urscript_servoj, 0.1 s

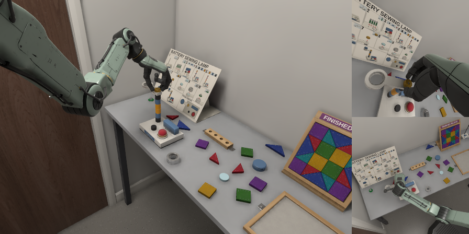R joints -19 30 81 -34 -92 55, 724 107 222, 1 -2 -100, 72 -69 2, 26, tips 19 33 148, 31 78 149, 7 79 149, -13 51 68. Torso joints 837. Base. Camera -82 -475 704, 72 43 -54, 52 -85 2
servoj([-0.3274, 0.5294, 1.4146, -0.5868, -1.5981, 0.9667])
rq_move(197)
set_thumb([0.019, 0.033, 0.148])
set_index([0.031, 0.078, 0.149])
set_middle([0.007, 0.079, 0.149])
set_ring([-0.013, 0.051, 0.068])
set_torso([0.837])
set_base([0.000, 0.000, 0.0000])

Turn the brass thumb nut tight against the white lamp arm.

servoj([-0.2716, 0.4556, 1.5345, -0.4263, -1.4646, 0.6514])
rq_move(195)
set_thumb([0.020, 0.033, 0.149])
set_index([0.031, 0.079, 0.149])
set_middle([0.008, 0.080, 0.149])
set_ring([-0.013, 0.048, 0.077])
set_base([0.000, 0.000, -0.0003])
